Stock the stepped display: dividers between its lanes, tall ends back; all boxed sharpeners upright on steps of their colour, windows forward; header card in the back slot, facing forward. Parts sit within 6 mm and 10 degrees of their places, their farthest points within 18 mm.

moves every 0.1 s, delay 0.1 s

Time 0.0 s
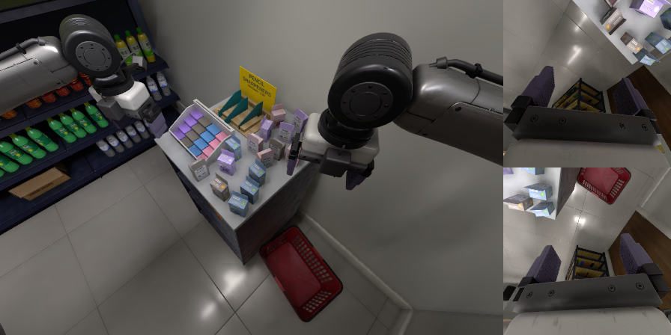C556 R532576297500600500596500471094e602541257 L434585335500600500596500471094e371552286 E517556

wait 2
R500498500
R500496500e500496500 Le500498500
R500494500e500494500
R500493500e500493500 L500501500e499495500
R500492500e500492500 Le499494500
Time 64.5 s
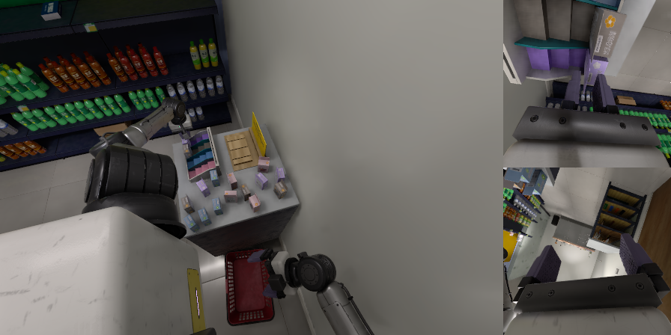C561 R507668251426568499542544420094e568622176 L419699405500600499404500472022e399626329 E574560

L509489450500497500500
L509497444499497500500
L510499443499497499500e483505456
L510500444500497499500e486506454
L510502443500497500500e488505455
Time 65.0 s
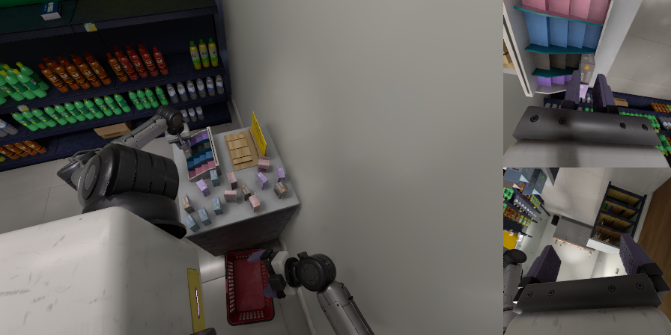C561 R507668251426568499542544420094e568622176 L423689383500600500405500468022e387626309 E574560

L510503443499497500500e495511451
L510502444499497500500e503516446
L511504444499497499500e503512447
L510505444500498500500e501504451
L508506446500498500500e501499452
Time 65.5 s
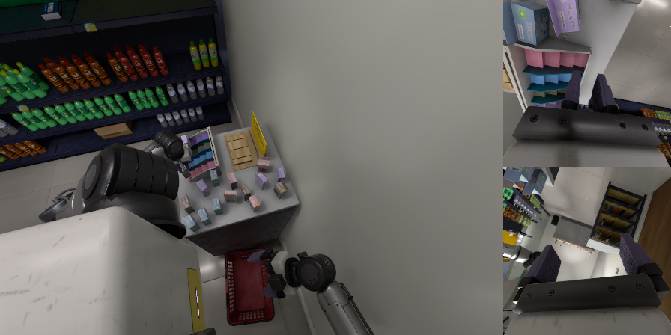C560 R500665253426568499542544420094e559619177 L422687351500600500407500463022e377628284 E574560

L509507448500497500500e503498454
L508508456e504498461
L506508466499499500500e505498469
L504507478499499499500e505499480
L503506488e503500489
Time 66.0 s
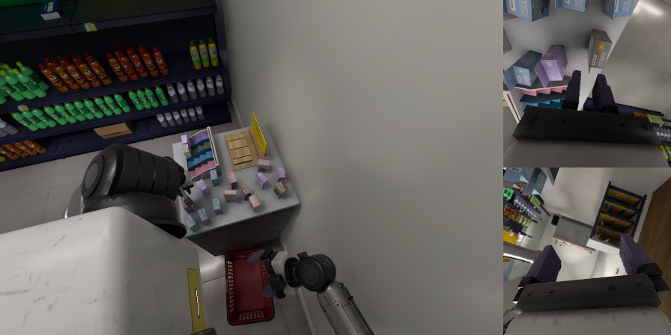C561 R507668251426568499542544420094e568622176 L433694325500600500409500459022e387630260 E574560

L501504495e501501496
hold
hold
hold
L500507501
L499515501501500501497
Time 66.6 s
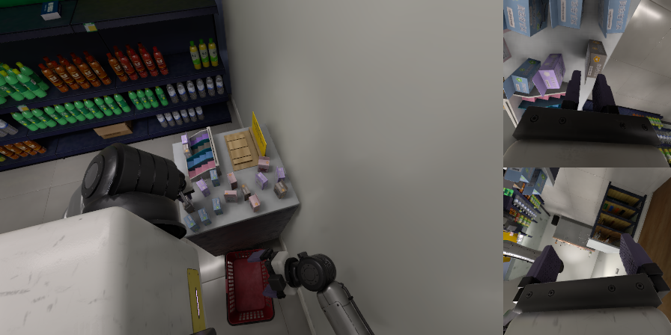C561 R507668251426568499542544420094e568622176 L434696322501600500409500458022e388631257 E574560

L500520500
L500521499
L500517500
L500511501500500500497
L500505500
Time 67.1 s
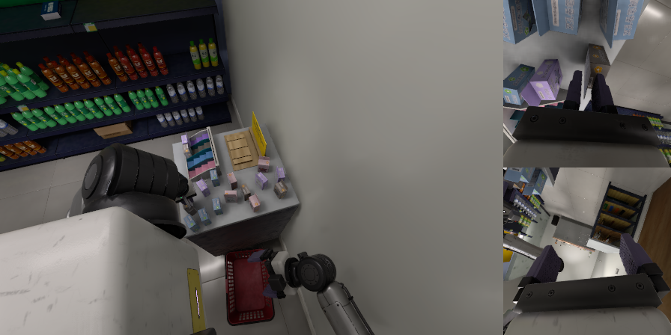C561 R507668251426568499542544420094e568622176 L434705322500600500409500458019e390633258 E574560

L500502500500500500497
hold
L500500500500500500497
hold
L500499500500500500497
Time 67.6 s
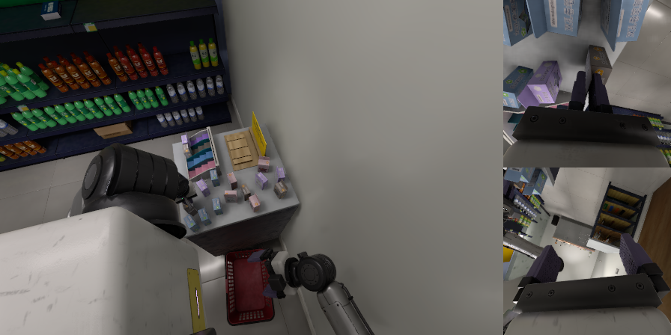C561 R507668251426568499542544420094e568622176 L434706322500600500409500458010e390634258 E574560

hold
L500500500500500500497
L500499500
L500491500e500498498
L500480502e496495499
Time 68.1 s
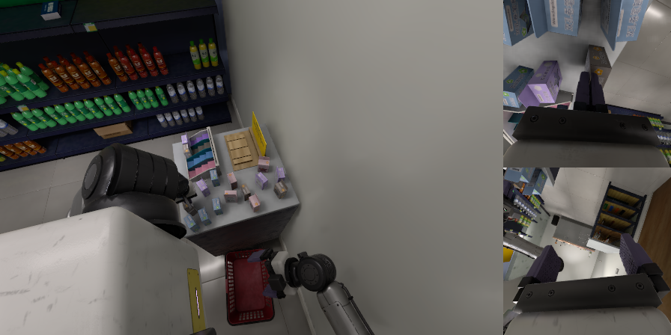C561 R507668251426568499542544420094e568622176 L434706322500600500409500458001e390634258 E574560

L500468512500501500500e491493509
L499459524e487492522
L499459536500502500500e488494535
L499466544500503500500e490497544
L499472550500503500500e494499550
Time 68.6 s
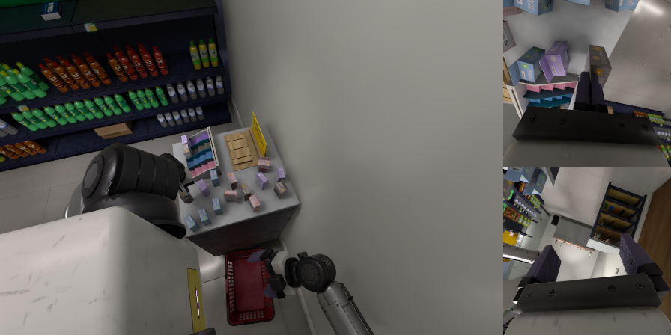C561 R507668251426568499542544420094e568622176 L434691329500600500409500459001e386630266 E574560

L499476553500503500500e498498551
L499480554500503500500e501497551
L499484555500503500500e504496551
L499486556500503500500e506496550
L498488556500503500500e509494548
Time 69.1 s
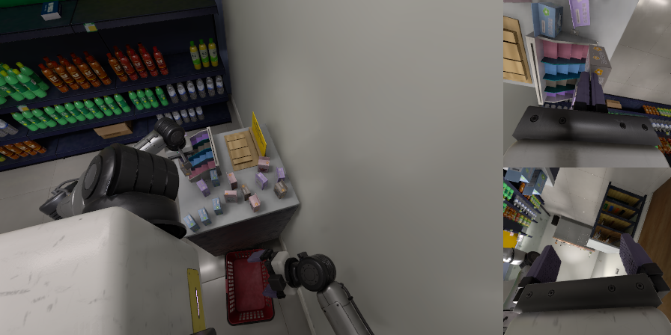C561 R507668251426568499542544420094e568622176 L433677359500600500406500465001e385629293 E574560

L498491556500503500500e511493546
L499494554501503500500e513492544
L499498546e513494537
L499501536500502500500e512495528
L499504523e509498518
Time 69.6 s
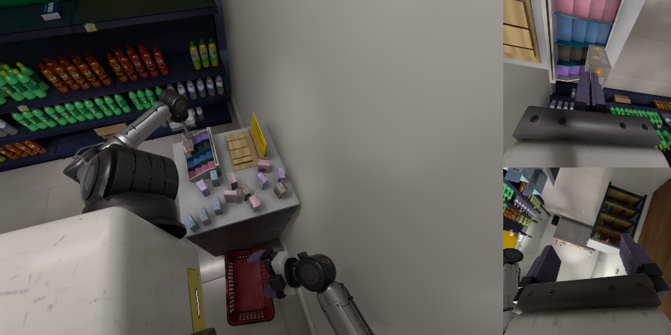C561 R507668251426568499542544420094e568622176 L432673387500600500405500470001e391626317 E574560

L500505513
L500504504
hold
hold
hold
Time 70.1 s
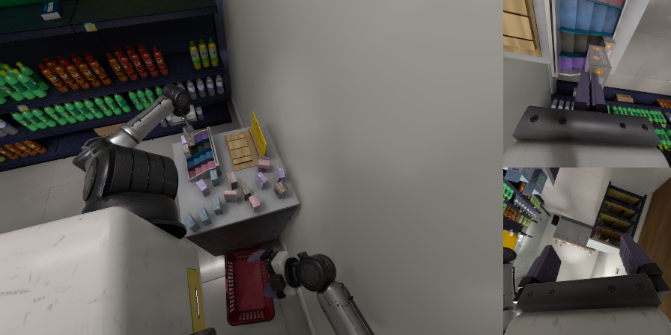C561 R507668251426568499542544420094e568622176 L432674394500600500404500471001e393625322 E574560

L500508500501501501500
L501518501
L501530500
L500537500
L498538499
L498533499
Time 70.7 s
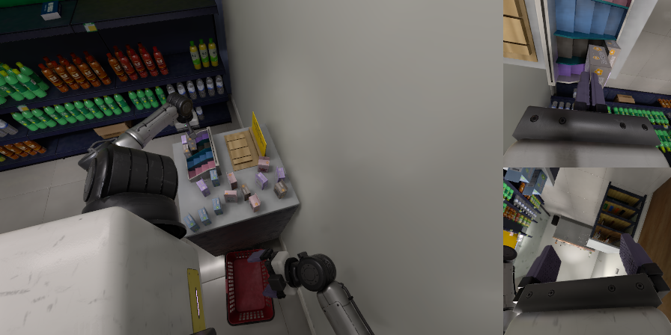C561 R507668251426568499542544420094e568622176 L432686394499600500404499472001e396628322 E574560

L498525500
L500518500
L500512500e506506498
L500508500500500500521
hold
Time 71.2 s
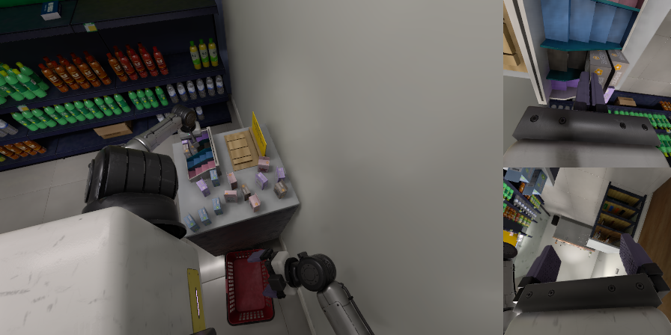C561 R507668251426568499542544420094e568622176 L431699394499600500404499472001e400632321 E574560

hold
hold
hold
L500500500
hold
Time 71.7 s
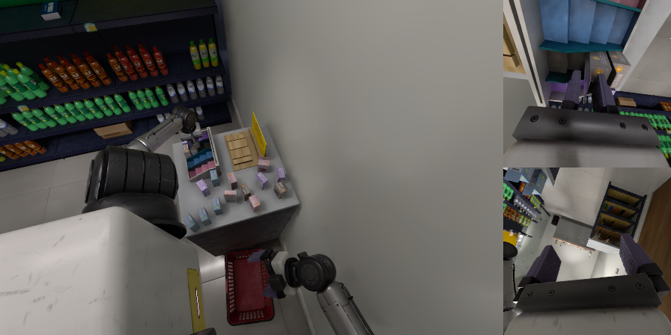C561 R507668251426568499542544420094e568622176 L431700394499600500404499472022e400633321 E574560

hold
L500491500
L501481499
L507471494500499500500
L515468487
L526475476500499500500
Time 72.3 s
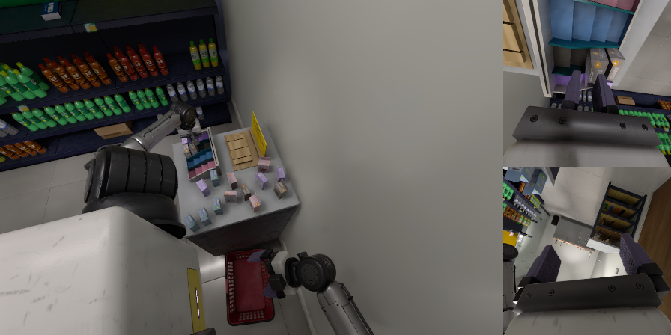C561 R507668251426568499542544420094e568622176 L434691392499600501404499471022e398631320 E574560

L535486467500498500500e500510486
L540495462499497500500e506515485
L541498463e508515488
L540500464500498500500e510515489
L540502463500498500500
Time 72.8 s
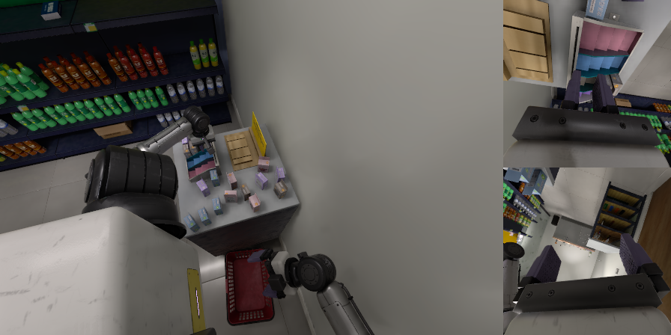C561 R507668251426568499542544420094e568622176 L450685377499600501405499468022e398635314 E574560

L540503463499498499500
L540503464499498499500
L540504464500497500500e520519490
L540505463500497500500e523520489
L540506463e524520490
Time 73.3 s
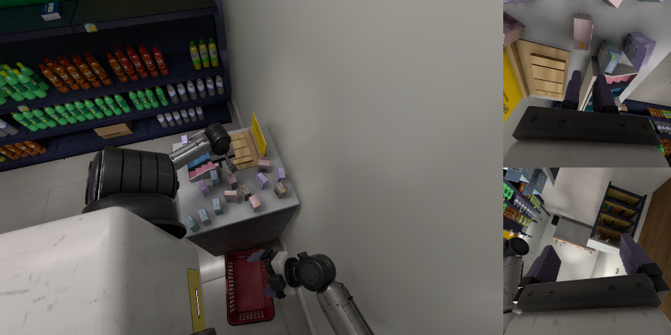C561 R507668251426568499542544420094e568622176 L472686357499600501407500464022e406644309 E574560

L539506464499498500500e525519491
L540507464e527519490
L539508464500498499500e528518488
L538509465500498499500e529517486
L536509466500498500500
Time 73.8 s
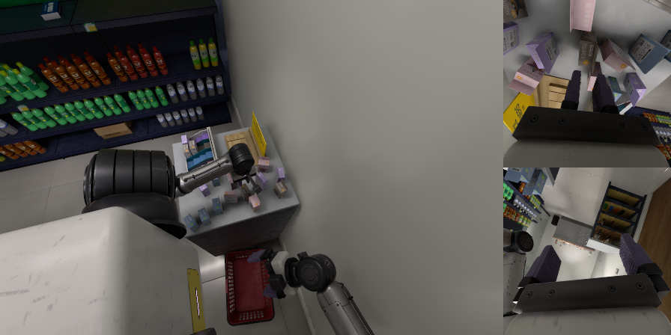C561 R507668251426568499542544420094e568622176 L493690338499600501408500461022e419654304 E574560

L531510472500498500500
L524510479
L514508487
L508506493
L503504497
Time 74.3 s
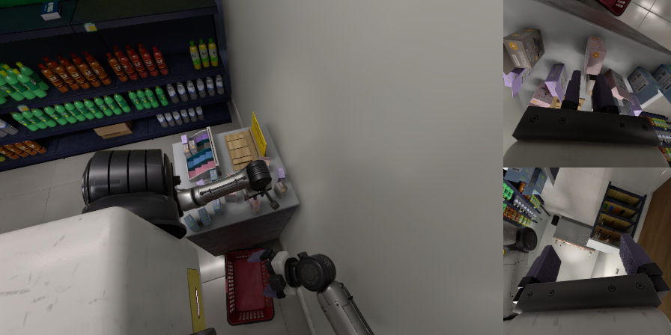C561 R507668251426568499542544420094e568622176 L508695324499600501409500458022e431659298 E574560

hold
hold
L499500500500499500500
hold
hold
L500507500
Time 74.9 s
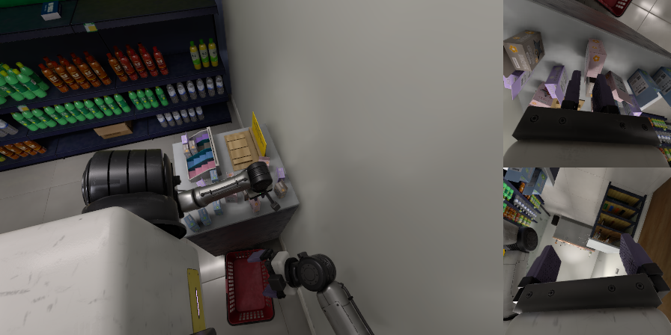C561 R507668251426568499542544420094e568622176 L508696324499600501410500457022e432660298 E574560

L501514500499500500497
L500520500
L500521500e500501494
L500517500
L500511500500500499497
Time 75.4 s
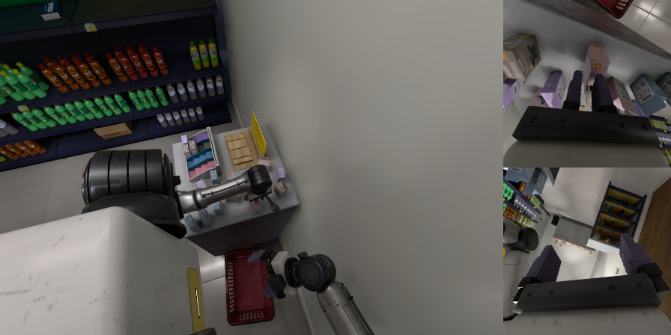C561 R507668251426568499542544420094e568622176 L508702324499600500410499457019e432660297 E574560

L500505501
L500501500500500500497
hold
L500500500500500500497
hold
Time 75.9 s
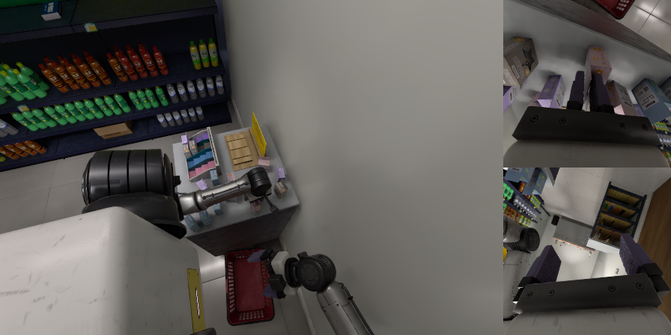C561 R507668251426568499542544420094e568622176 L509706324500600500409500457013e432660296 E574560

L500500500500500500497
hold
L500500500500500500497
L500498500
L500490500
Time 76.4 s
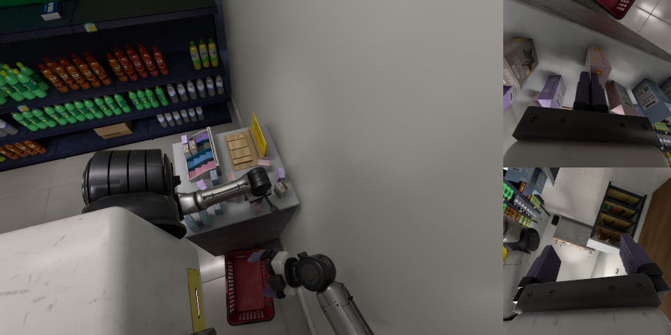C561 R507668251426568499542544420094e568622176 L509706324500600500409500457001e432660296 E574560

L500479501
L500464501
L500452500e504500506
L500444500e508500510
L498445501e503494527
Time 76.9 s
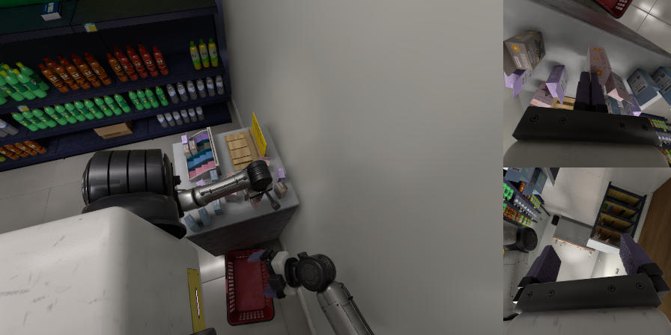C561 R507668251426568499542544420094e568622176 L508695324500600500409500458001e432660298 E574560

L483456510e483482543
L466469519500502501500e460469548
L454482523500503501500e444457545
L451490525500503500500e438447538
L450494526500503500500e439442528
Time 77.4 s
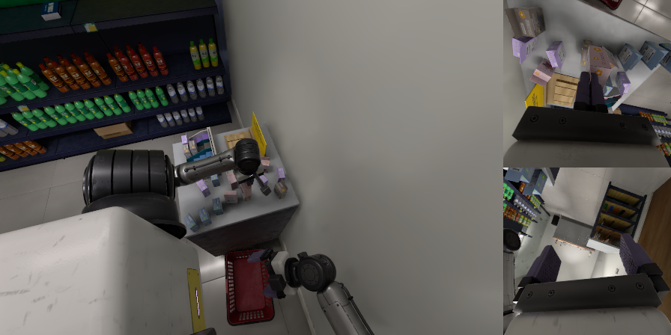C561 R507668251426568499542544420094e568622176 L499672329500600500409500459001e419648318 E574560

L449496526500503500500e445449509
L449498526500503500500e454464488
L449500525500503500500e461477474
L449502526500503500500e467482470
L449505527500503500500e475491466
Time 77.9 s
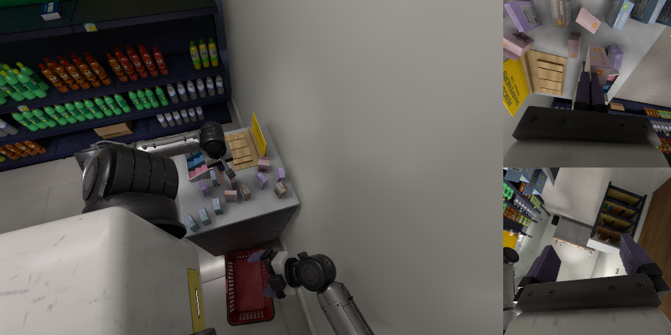C561 R507668251426568499542544420094e568622176 L469670344500600500406500465001e391625319 E574560

L449508527500503501500e484501463
L450512525500503501500e493511461
L452517523e498512468
L457523521500502500500e501512475
L467526517501502500500e506515482
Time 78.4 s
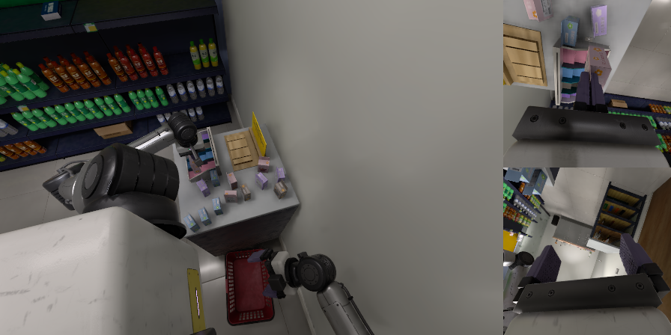C560 R499665253426568499542544420094e559619177 L435672359500600499405500470001e376622303 E574560

L479527511e507512490
L491523505500501501500e505508496
L497515502
L501507500
L501502500
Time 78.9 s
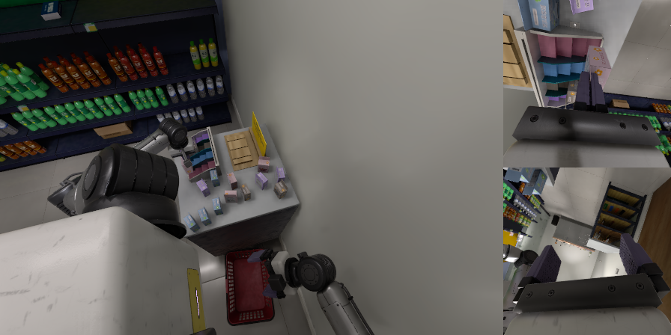C561 R507668251426568499542544420094e568622176 L432686363500600500404500472001e386630296 E574560

hold
hold
L501508500
L502518500500499499500
L501527499
